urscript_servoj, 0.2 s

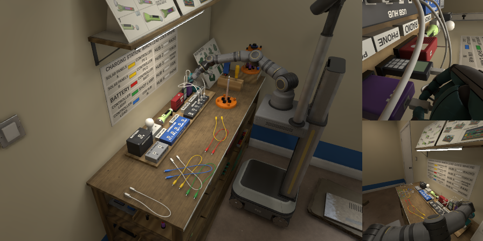R joints 33 71 53 56 2 39 -126, 706 29 128, 67 3 -75, -1 100 3, 3, tips 14 27 90, 15 48 92, 5 38 53. Torso joints 572. Base. Camera -20 1503 1002, 38 -71 -60, -88 -47 0
servoj([0.5704, 1.2364, 0.9294, 0.9723, 0.0326, 0.6867, -2.2011])
rq_move(245)
set_thumb([0.014, 0.027, 0.090])
set_index([0.015, 0.048, 0.092])
set_middle([0.005, 0.038, 0.053])
set_torso([0.572])
set_base([0.000, 0.000, 0.0000])

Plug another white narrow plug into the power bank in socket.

servoj([0.5675, 1.2463, 0.9280, 0.9634, 0.0314, 0.6896, -2.2057])
rq_move(255)
set_thumb([0.017, 0.046, 0.079])
set_index([0.019, 0.030, 0.079])
set_middle([0.005, 0.037, 0.053])
set_base([0.000, 0.000, 0.0001])
